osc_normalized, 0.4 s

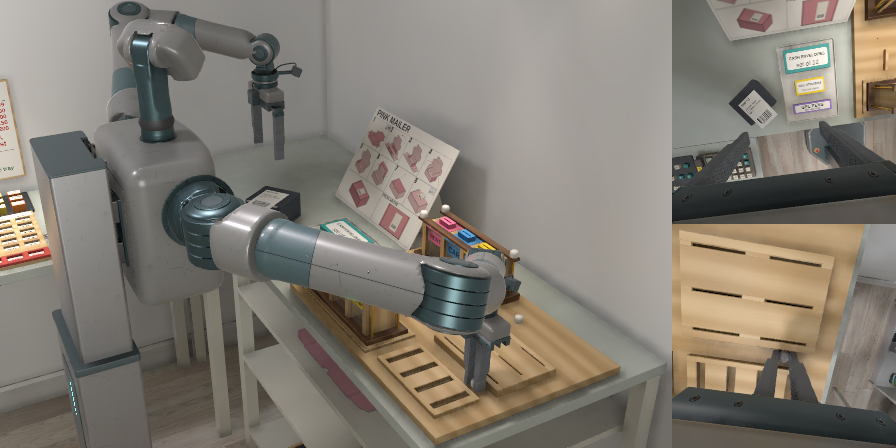R 533 -386 35, 0 0 -100, 1 -100 0, 18. L 455 444 269, 0 0 -100, 0 -100 0, 128. Base. Camera -306 -1423 1040, 41 80 -45, 89 -46 -1

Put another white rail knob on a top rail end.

[-0.010, 0.068, 0.318, 0.000, 0.000, 0.000, 1.00, 0.000, 0.000, 0.000, 0.000, 0.000, 0.000, -1.00, 0.000, 0.000, 0.000]
